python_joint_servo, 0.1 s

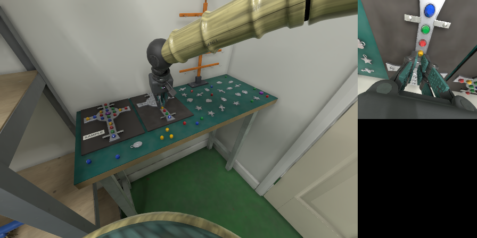R joints 137 -6 72 99 122 51 -137, 524 379 37, 21 26 -94, -79 61 -1, 11. Torso joints 260. Camera 122 43 369, 66 39 -64, 51 -86 0
arm.servo_j([2.386, -0.112, 1.252, 1.731, 2.133, 0.890, -2.399])
arm.gripper.move(0.011)
torso.move(0.260)

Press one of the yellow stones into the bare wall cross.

arm.servo_j([2.387, -0.107, 1.257, 1.735, 2.128, 0.890, -2.394])
arm.gripper.move(0.000)
torso.move(0.259)
